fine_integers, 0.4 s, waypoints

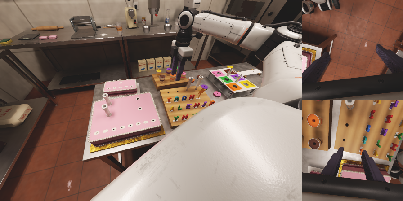R 430 -474 209, 0 1 -100, -91 42 1, 50. L 359 360 327, 0 1 -100, 0 100 1, 128. Base. Head -39 48. Camera 131 -50 553, 52 -42 -75, -63 -78 0
42999,-47410,20852,16963,-26441,-105,5007,35945,36000,32695,-5,31400,125,12800,0,0,0,-6822,8417

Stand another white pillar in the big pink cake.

39885,-60643,16992,16823,-26501,-38,5007,35940,35973,32721,-5,31400,140,12800,0,0,0,-6822,8417
